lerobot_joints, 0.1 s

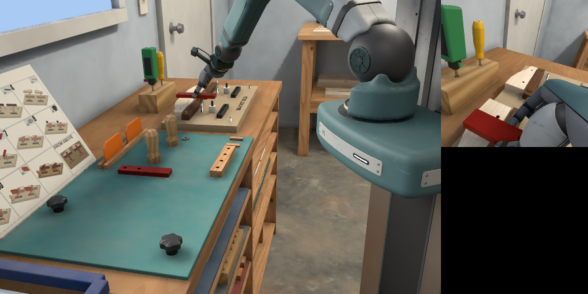R joints 77 53 85 -6 48, 273 -698 890, 50 -21 -84, -40 -92 0, 14, tips 16 25 124, 15 63 125, 7 45 62. Torso joints 638. Base. Camera 569 675 1284, -24 -89 -39, -96 28 -3
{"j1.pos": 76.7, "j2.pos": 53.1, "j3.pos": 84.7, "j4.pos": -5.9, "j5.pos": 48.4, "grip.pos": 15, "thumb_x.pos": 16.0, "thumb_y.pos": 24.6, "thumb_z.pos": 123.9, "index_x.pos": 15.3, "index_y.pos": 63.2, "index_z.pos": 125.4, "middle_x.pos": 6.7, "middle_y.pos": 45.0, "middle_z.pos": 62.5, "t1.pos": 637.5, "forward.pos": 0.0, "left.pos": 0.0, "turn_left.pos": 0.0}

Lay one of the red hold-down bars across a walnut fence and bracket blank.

{"j1.pos": 76.6, "j2.pos": 53.1, "j3.pos": 84.6, "j4.pos": -5.5, "j5.pos": 48.3, "grip.pos": 0, "thumb_x.pos": 18.4, "thumb_y.pos": 50.3, "thumb_z.pos": 115.8, "index_x.pos": 19.5, "index_y.pos": 38.9, "index_z.pos": 115.4, "middle_x.pos": 6.6, "middle_y.pos": 44.5, "middle_z.pos": 63.1, "t1.pos": 637.5, "forward.pos": -0.1, "left.pos": -0.1, "turn_left.pos": 0.0}
